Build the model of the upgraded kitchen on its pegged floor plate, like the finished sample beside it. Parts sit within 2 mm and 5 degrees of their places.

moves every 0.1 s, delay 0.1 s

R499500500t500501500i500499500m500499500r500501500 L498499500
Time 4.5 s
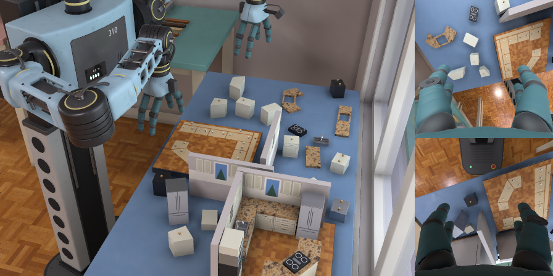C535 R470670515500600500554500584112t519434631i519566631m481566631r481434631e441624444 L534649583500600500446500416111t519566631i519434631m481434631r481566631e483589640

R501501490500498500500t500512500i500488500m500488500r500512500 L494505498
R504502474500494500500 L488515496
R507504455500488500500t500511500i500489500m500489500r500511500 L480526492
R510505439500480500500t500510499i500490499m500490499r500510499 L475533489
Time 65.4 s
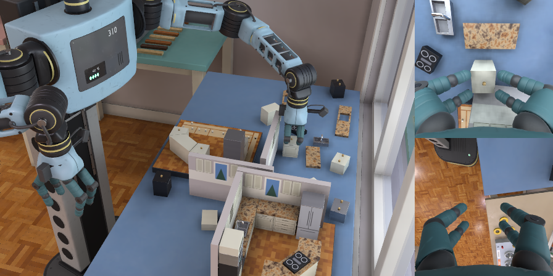C535 R429666431500600500592500460055t519464631i519536631m481536631r481464631e353623432 L564711543500600500484500401036t519526611i519474611m481474611r481526611e520637603

hold
hold
Lt500490498i500510498m500510498r500490498
hold
Lt500496499i500499500m500501500r500496499
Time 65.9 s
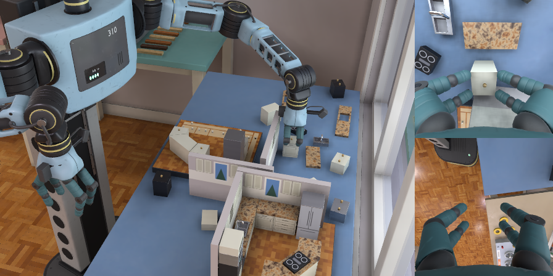C535 R429666431500600500592500460055t519464631i519536631m481536631r481464631e353623432 L564712543500600500484500401034t519525611i519475611m481475611r481525611e520637603

Lt500497497i500505497m500505497r500496497
Lt500496496i500508495m500507495r500494496
Lm500509495r500493496
Lt500495497i500509495
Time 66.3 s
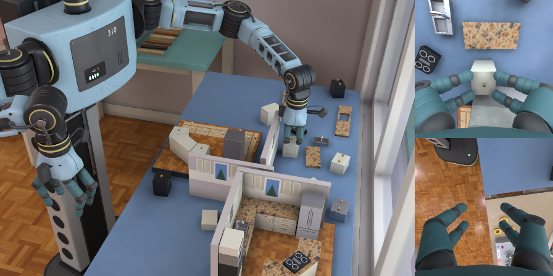C535 R429666431500600500592500460055t519464631i519536631m481536631r481464631e353623432 L564711543500600500484500401027t519521610i519478610m481478610r481521609e520637603

Lm500509495r500491496
Lt500494497i500510495m500510495
Lm500510494r500490495
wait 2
L499491501
L499479501
L499461501500501500500e502482505
L497446501
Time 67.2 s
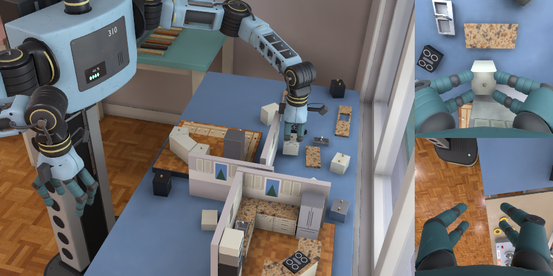C535 R429666431500600500592500460055t519464631i519536631m481536631r481464631e353623432 L564708543500600500484500401027t519521609i519478610m481478610r481521609e520636603

L496434501500502500500
L496427501500502500500
L496425501500502500500
L495429501500504501500
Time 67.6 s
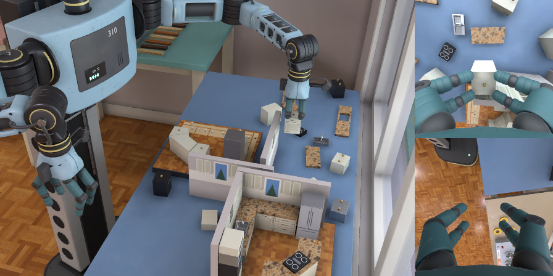C535 R429666431500600500592500460055t519464631i519536631m481536631r481464631e353623432 L563689543501600500483500402027t519521609i519478610m481478610r481521609e520628607

L489441502501509501500
L482456504501516501500
L475473505500527500500
L470486506500537500500
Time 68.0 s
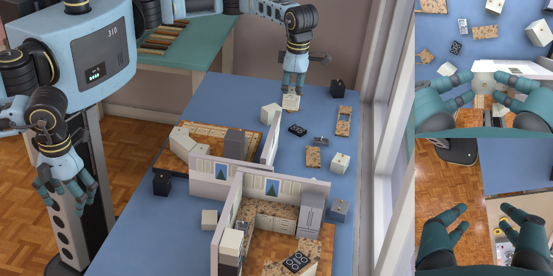C535 R429666431500600500592500460055t519464631i519536631m481536631r481464631e353623432 L559667544500600500470500405027t519521609i519478610m481478610r481521609e520622608

L467495506500546500500
L466499506501551501500
L466500505501554501500
L467500505500554501500e494499514
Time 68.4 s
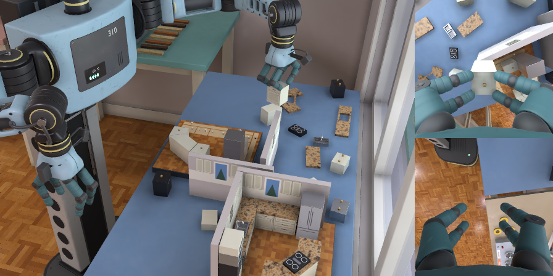C535 R429666431500600500592500460055t519464631i519536631m481536631r481464631e353623432 L550665545501600500432501427027t519521609i519478610m481478610r481521609e518622614

L470501505500550501500
L473505505500544501500
L475518505500538501500
L477533504500532501500
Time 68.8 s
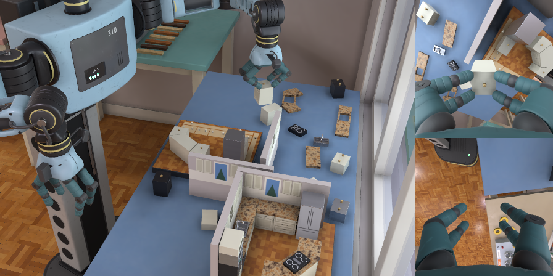C535 R429666431500600500592500460055t519464631i519536631m481536631r481464631e353623432 L540666547501600500403501477027t519521609i519478610m481478610r481521609e516622619

L477549504500529501500
L477561504500527501500
L478564501500522500500
L481561497500516500500
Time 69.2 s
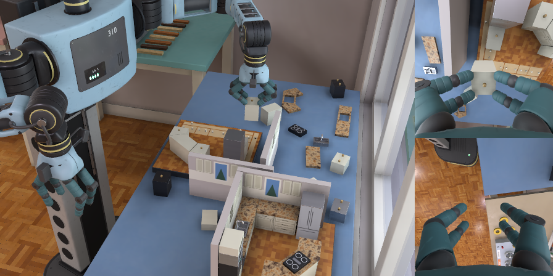C535 R429666431500600500592500460055t519464631i519536631m481536631r481464631e353623432 L532683548500600500401500517027t519521609i519478610m481478610r481521609e514626622

L487550495
L492537495499504500500
L496522497e502504495
L498510499
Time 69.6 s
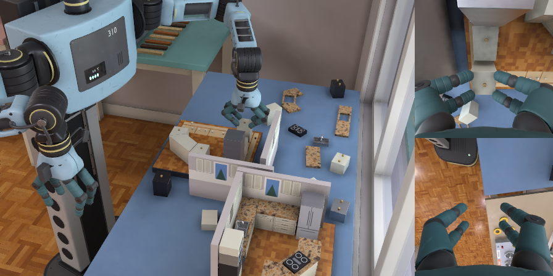C535 R429666431500600500592500460055t519464631i519536631m481536631r481464631e353623432 L528700546500600500404500527027t519521609i519478610m481478610r481521609e515632621

hold
L499500501500500500500
hold
hold
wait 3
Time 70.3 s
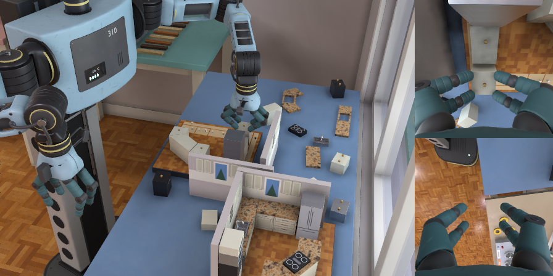C535 R429666431500600500592500460055t519464631i519536631m481536631r481464631e353623432 L528701546500600500404500527027t519521609i519478610m481478610r481521609e515632620

L499502499500501500500
L498504497500502499500
L498506497
L499506499
L500506500500501500500
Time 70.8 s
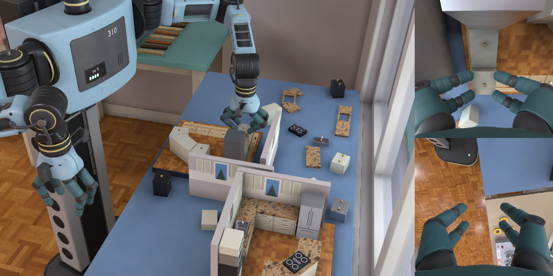C535 R429666431500600500592500460055t519464631i519536631m481536631r481464631e353623432 L527703545501600500404501529027t519521609i519478610m481478610r481521609e515632619

L500505501
L499506501
L499507501
hold
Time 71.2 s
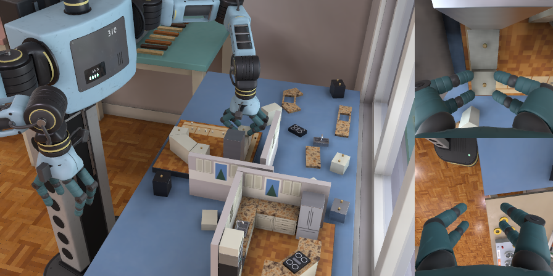C535 R428666431500600500592500460055t519464631i519536631m481536631r481464631e353623432 L527704545501600500405501530027t519521609i519478609m481478609r481521609e516633619

hold
L500507501
hold
hold
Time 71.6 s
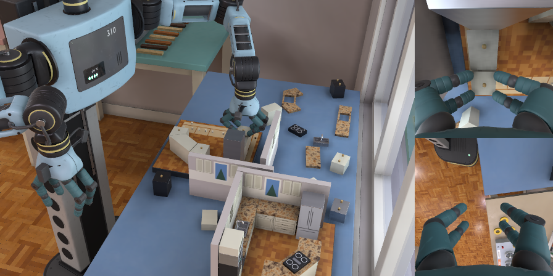C535 R428666431500600500592500460055t519464631i519536631m481536631r481464631e353623432 L527705545501600500405500530027t519521609i519478610m481478609r481521609e516633618

hold
L499501501t500495498i500509495m500509496r500492496
L499500501t500498499i500503498m500503498r500497498
Lt500501500i500499500m500499500r500501500
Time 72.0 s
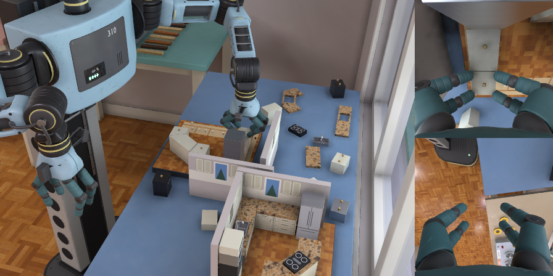C535 R429666431500600500592500460055t519464631i519536631m481536631r481464631e353623432 L527706545500600500405500530027t519521609i519478610m481478609r481521609e516633619

L500499501t500503500i500497500m500497500r500503500
L499498501t500504501i500496501m500496501r500504501
L499495501t500505502r500505502
L499487501r500503502
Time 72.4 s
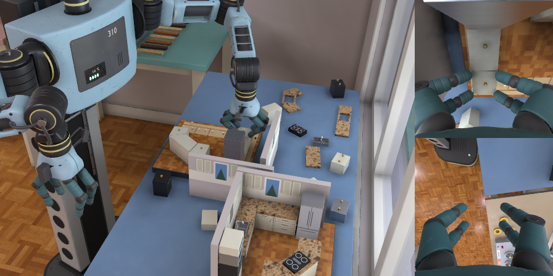C535 R429666431500600500592500460055t519464631i519536631m481536631r481464631e353623432 L527706545500600500405500530031t519523609i519476610m481476609r481523609e516633619

L499476501
L500460501
L500448501
L500445501
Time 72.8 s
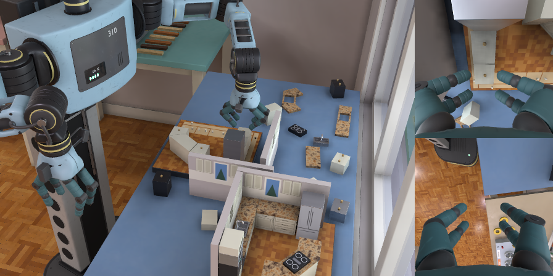C535 R429666431500600500592500460055t519464631i519536631m481536631r481464631e353623432 L527696545501600500405501530036t519526610i519474611m481474610r481526611e515631620

L499450500
L499467500
L499483501
hold
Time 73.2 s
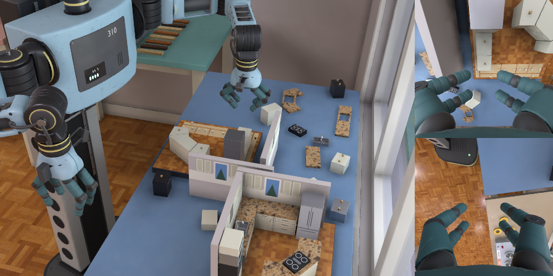C535 R429666431500600500592500460055t519464631i519536631m481536631r481464631e353623432 L527681545501600500405501530036t519526610i519474611m481474610r481526611e515627621

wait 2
Lt500501501m500499501
Lt500505507i500495506m500495507r500505506
Lt500517516i500483516m500482516r500517516
Lt500530519i500469520m500469520r500531520
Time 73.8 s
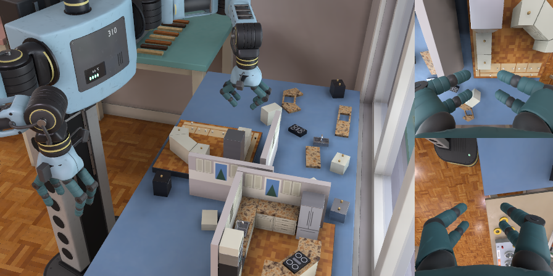C535 R429666431500600500592500460055t519464631i519536631m481536631r481464631e353623432 L527681545501600500405501530038t519527612i519473612m481473612r481527612e515626621

Lt500533513i500469515m500469515r500531515
Lt500523506i500474507m500475507r500526507
Li500486501m500486501
Lt500504500r500507500
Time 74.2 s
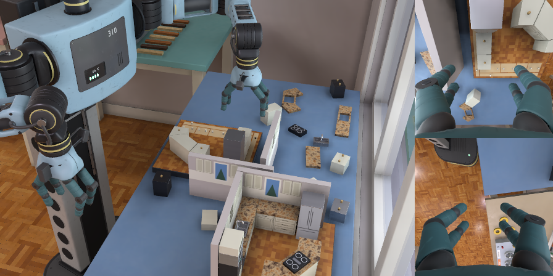C535 R429666431500600500592500460055t519464631i519536631m481536631r481464631e353623432 L527681545501600500405500530105t519562631i519441631m481441631r481559631e515626621

hold
L500497500t500495500i500506500m500506500r500494500
L502486497500499500500t500493501i500504501m500505501r500495501
L506474492499498500500t500495502i500508503m500508503r500492503
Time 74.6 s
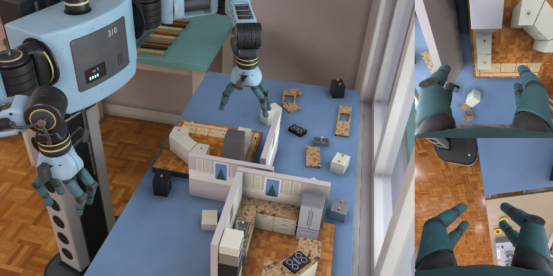C535 R429666431500600500592500460055t519464631i519536631m481536631r481464631e353623432 L527680545501600500405500530110t519563631i519437631m481437631r481563632e515626621

L515472479497494501500t500496499i500504499m500504499r500497499e508491481
L524476466494488501500t500498499m500503499e512490470
L534487453490481502500i500500498r500495498
L540495444487475501500t500496499i500503499m500503499r500498499
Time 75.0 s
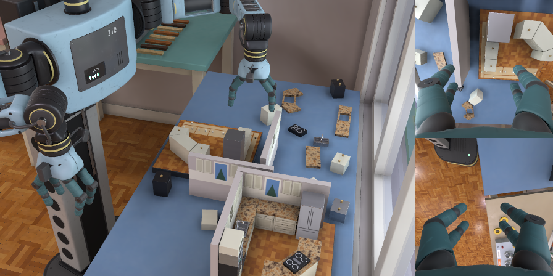C535 R429666431500600500592500460055t519464631i519536631m481536631r481464631e353623432 L533672537499600496402500521099t519558631i519442631m481442632r481559632e518624615

L543500440483470500500m500503500r500496500
L544503439481467498500t500495501i500508501m500507501r500495501
L543503440481466496500t500499500i500501500m500501500r500499500
L542503441482467495500i500501500r500499500
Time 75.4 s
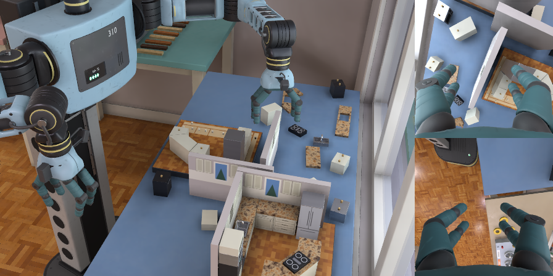C535 R429666431500600500592500460055t519464631i519536631m481536631r481464631e353623432 L548672516503598479401500487090t519553631i519447631m481446632r481554632e521625602

L536505448485473495500i500499500
L530511457488479495500i500499500
L523524467492485496500
L518538474494490496500
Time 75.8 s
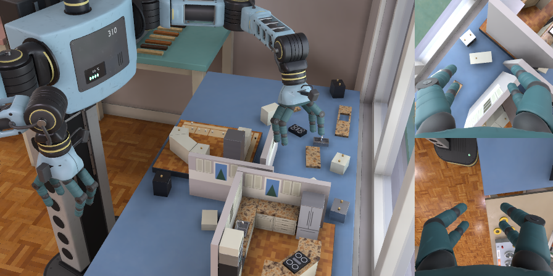C535 R429666431500600500592500460055t519464631i519536631m481536631r481464631e353623432 L560674499515593467409500458092t519554631i519446631m481446631r481554632e523627589

L515550479496493497500
L513555483497495497500
L509550489498497498500
L504539495
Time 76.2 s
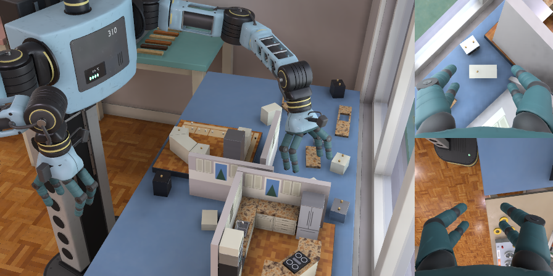C535 R429666431500600500592500460055t519464631i519536631m481536631r481464631e353623432 L565690491520591465413500450092t519554631i519446631m481446631r481554631e521633581

L501524499
hold
hold
hold
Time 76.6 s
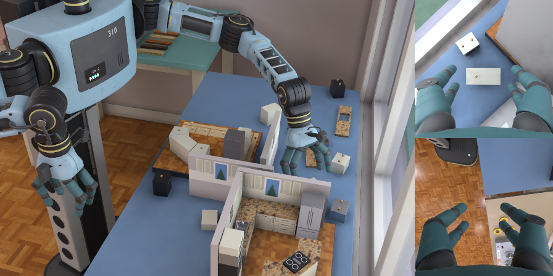C535 R429666431500600500592500460055t519464631i519536631m481536631r481464631e353623433 L566698490521591464414500450092t519554631i519446631m481446631r481554631e520638578

hold
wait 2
L500509501
L500519501
L500527501
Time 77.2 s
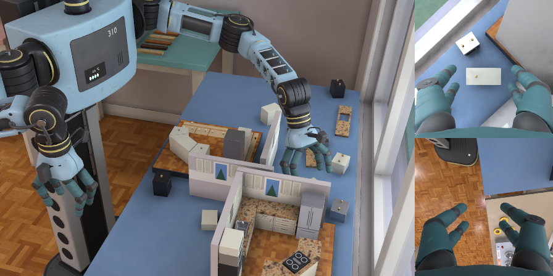C535 R429666431500600500592500460055t519464631i519536631m481536631r481464631e353623432 L566698490521591464414500450092t519554631i519446631m481446631r481554631e520638578

L500530502
L500528502
L500522502
L499513501
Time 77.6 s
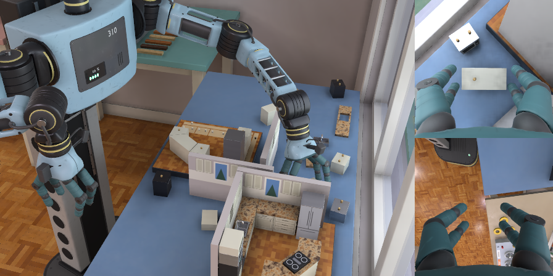C535 R429666431500600500592500460055t519464631i519536631m481536631r481464631e353623432 L566709490521591464414500450092t519554631i519446631m481446631r481554631e519642576

L499506501
hold
hold
hold
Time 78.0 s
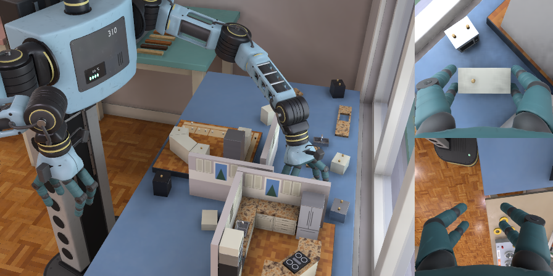C535 R429666431500600500592500460055t519464631i519536631m481536631r481464631e353623432 L566712490521591464414500450092t519554631i519446631m481446631r481554631e518644575

Lt500493500i500505500m500506500r500495500
Lt500487500i500512500m500512500r500489500
hold
Lt500499500i500505500m500505500r500495500
Lt500493501i500511501m500511501r500491501
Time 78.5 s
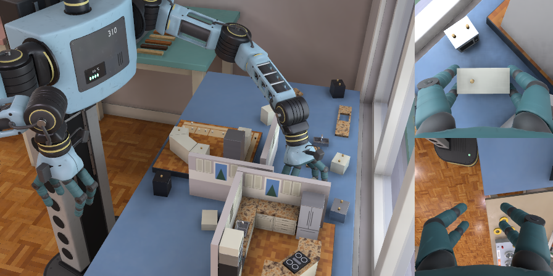C535 R429666431500600500592500460055t519464631i519536631m481536631r481464631e353623432 L566712490521591464414500450079t519546631i519451631m481452631r481548632e518644575

Lt500483499i500525499m500525499r500477499
Lt500475498i500536496m500535496r500466496
hold
Lt500477498
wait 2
L499485502
L498470504
L496451508
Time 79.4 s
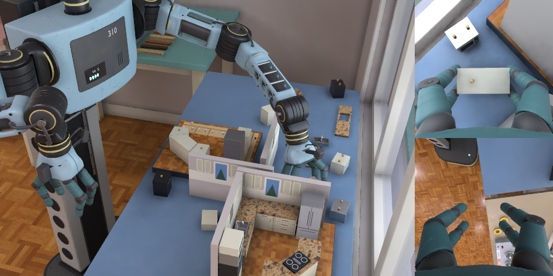C535 R429666431500600500592500460055t519464631i519536631m481536631r481464631e353623432 L566710490521591464414500450075t519545631i519453631m481453631r481546632e518644575

L493438513499501500500
L491429517499503500500
L489427520500504500500e507467527
L486430525500506500500
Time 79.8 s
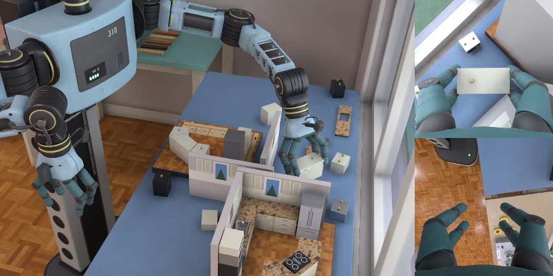C535 R429666431500600500592500460055t519464631i519536631m481536631r481464631e353623433 L564693493521590463413500450075t519545631i519453631m481454631r481546632e521636583

L483437531501508500500
L481449535501509501500
L479462538500511501500
L476477544500515501500
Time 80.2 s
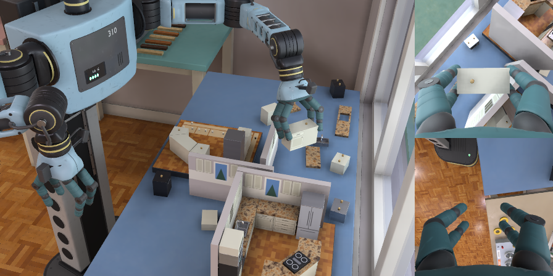C535 R429666431500600500592500460055t519464631i519536631m481536631r481464631e353623432 L559670504518590461409501459075t519545631i519453631m481454631r481546632e522627595

L471489552500519501500
L467496561501524501500
L464499566501527501500
L463499568501528500500
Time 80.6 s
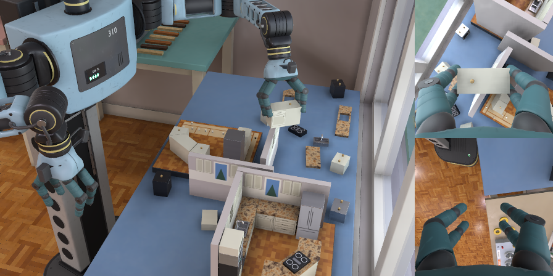C535 R429666431500600500592500460055t519464631i519536631m481536631r481464631e353623432 L549666521509590458402501480075t519545631i519453631m481454631r481546632e519626613

L462500567500527501500
L466502559500523501500
L470508551500519501500
L475521543501515501500
